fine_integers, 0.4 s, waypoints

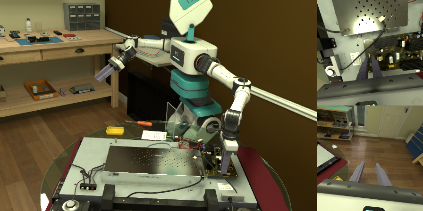R 638 -38 267, 81 12 -58, 14 -99 -1, 44. L 234 781 105, 0 0 -100, -35 -94 0, 14. Base. Camera 923 1664 888, -34 -84 -42, -94 35 6
63757,-3771,26736,-27216,-1922,-14096,4353,23384,78073,10521,-30887,5518,4,1350,0,0,0

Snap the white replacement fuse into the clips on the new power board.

63753,-3779,26747,-27210,-1918,-14098,4353,23371,78069,10531,-30890,5495,-29,951,0,-3,-1
